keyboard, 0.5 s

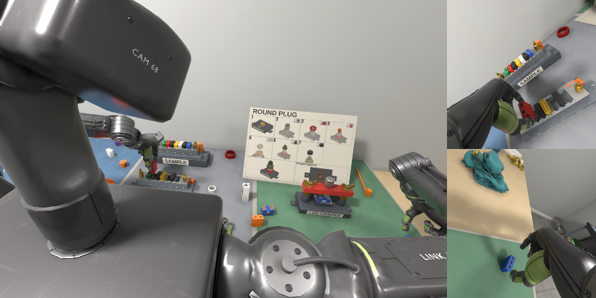R 571 506 391, 1 100 0, 86 -1 -52, 32, tips 14 14 125, 15 79 126, 6 43 74, -10 40 66, -21 39 60. L -261 478 664, 0 100 1, -14 1 -99, 19, tips 16 -22 125, 15 -68 126, 7 -45 63, -10 -43 56, -22 -42 51. Base. Camera 1463, 1 52 85, 100 -2 0

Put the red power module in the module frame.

R> a4 f33 w4 L> a1 f19 s2 e1 x15
